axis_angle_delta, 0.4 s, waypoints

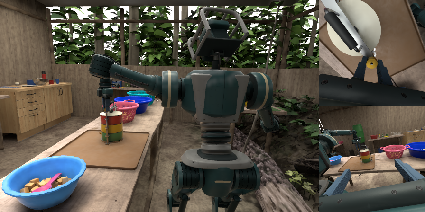R 411 -180 346, 2 100 -7, 100 -1 8, 110. L 214 564 227, 0 0 -100, -79 -61 0, 26. Base. Camera -819 274 459, 98 -2 -20, -2 -100 2

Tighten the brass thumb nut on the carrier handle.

right position: 0.0 0.0 0.0
left position: 0.1 -0.1 0.0; rotation: 0.00 0.00 -1.00 11.9; gripper: 0.0
base: 0.0 0.0 0.0
